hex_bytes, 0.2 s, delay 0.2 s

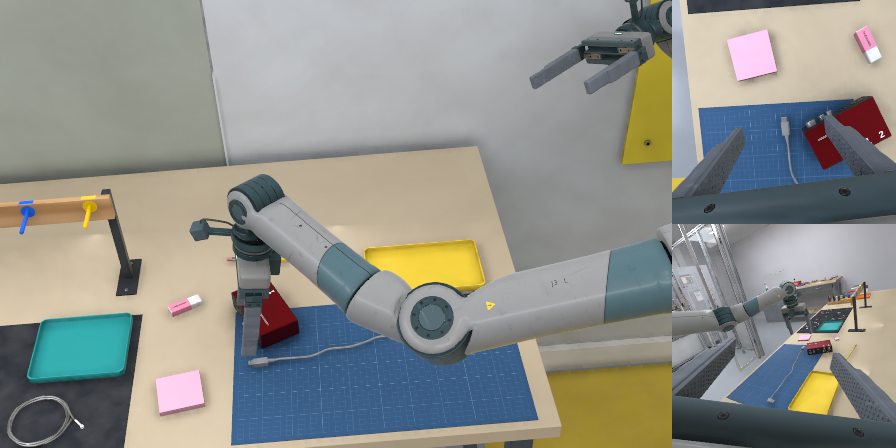R 356 901 1427, -80 11 -59, -52 38 77, 128. L -214 1127 1083, -17 98 -2, -14 0 99, 107. Camera 1231, -4 65 76, 100 6 0

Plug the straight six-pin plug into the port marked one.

8008008008008008000007CF7F49418027F380DA9D
